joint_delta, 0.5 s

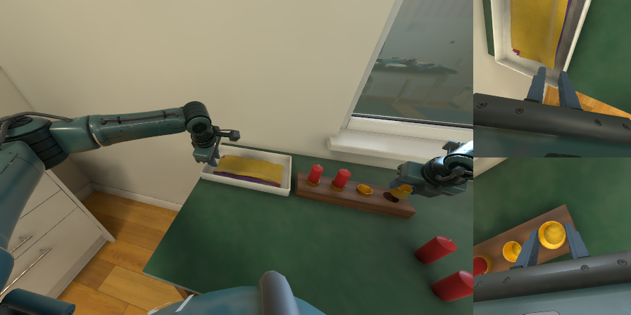R joints 107 67 -120 97 -109 56 -125, 546 -417 90, 47 -13 -87, -28 -96 -1, 40. L joints 88 43 -91 101 70 -75 -34, 546 174 109, 38 -4 -93, -92 7 -38, 21. Torso joints 312. Base. Camera 114 16 482, 77 15 -62, 19 -98 0

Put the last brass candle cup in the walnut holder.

R488491499506486493523492 B500500500
